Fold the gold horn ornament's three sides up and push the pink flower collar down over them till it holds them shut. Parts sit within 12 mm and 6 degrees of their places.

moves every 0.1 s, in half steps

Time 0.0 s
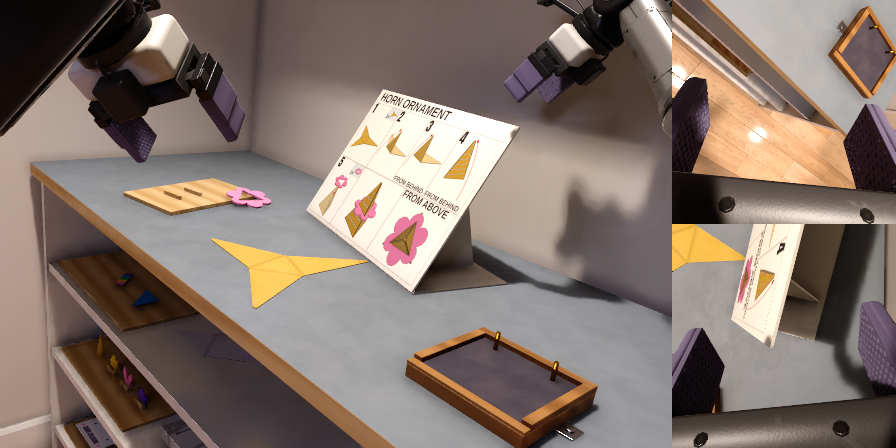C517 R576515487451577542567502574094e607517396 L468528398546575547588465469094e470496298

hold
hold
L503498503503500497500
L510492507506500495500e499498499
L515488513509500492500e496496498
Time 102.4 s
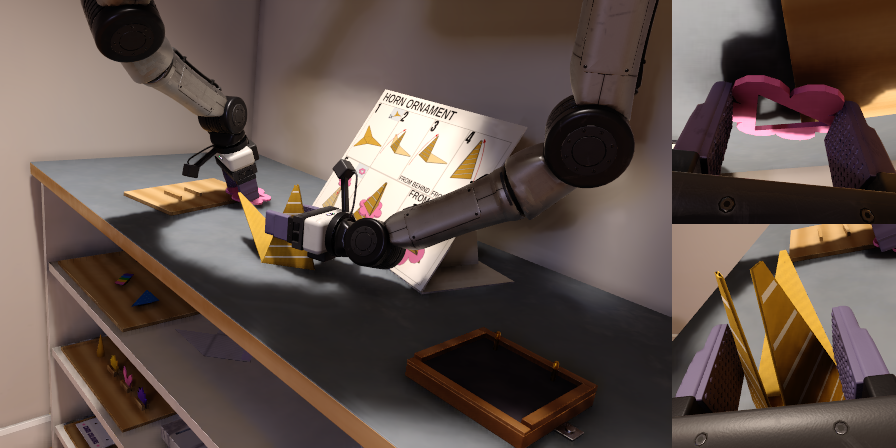C517 R486576493419504559559501581061e582524439 L461588566523592531446485583065e422503486

L494444464489516491500
L495444445485522487500
L494444429484528482500
L495448421481532479500
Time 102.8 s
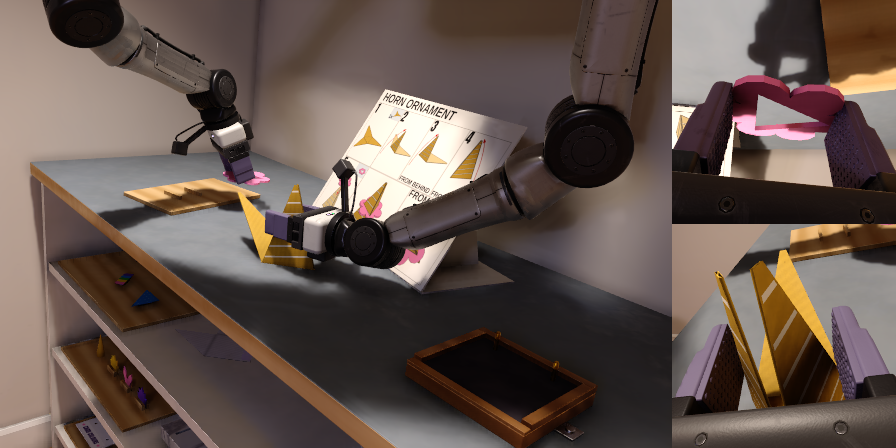C517 R486576493419504559559501581061e582524439 L460575554535592519459497591065e408499480

L492460415481534477500
L492472412483536472500
L491482405484536468500
L491486405486536467500
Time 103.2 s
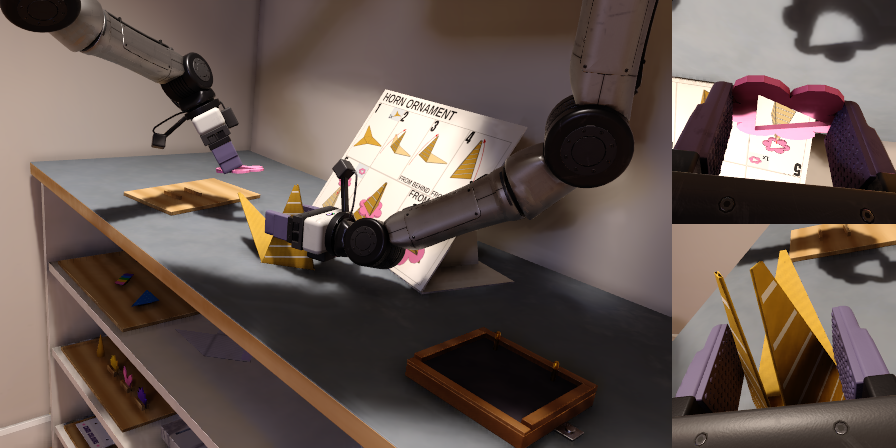C517 R486576493419504559559501581061e582524439 L458568535554584496485514598065e397495472

L491488405486534464500
L492492409487532465500
L500500421490524471500
L511510438494516479500
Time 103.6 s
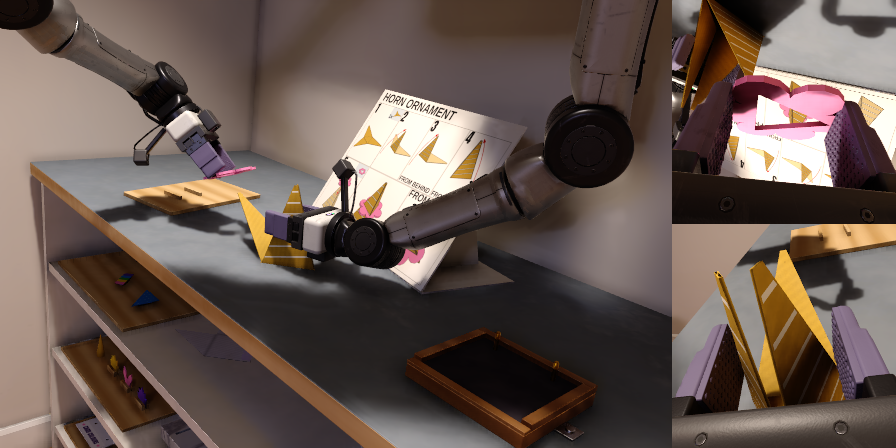C517 R486576493419504559559501581061e582524439 L457566516569569476511523597065e393495464

L519516458496510487500
L518518475
L510512491e504502502
L503506497
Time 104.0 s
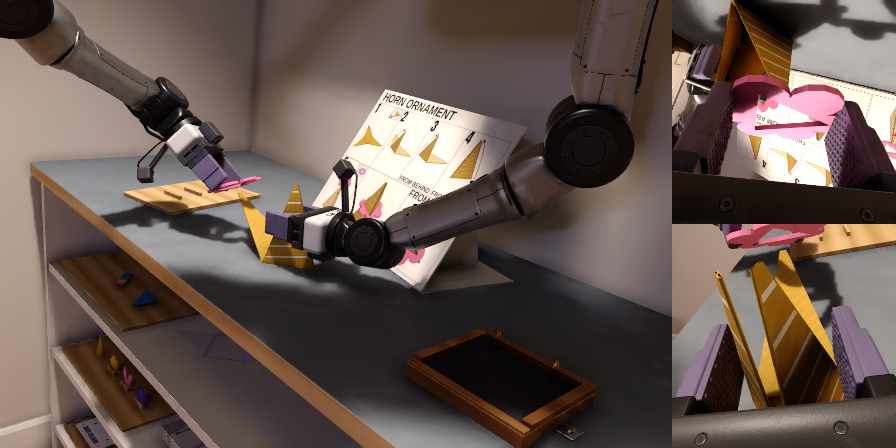C517 R486576493419504559559501581061e582523439 L461569510571564472517524596065e394498462

hold
hold
hold
L504506496
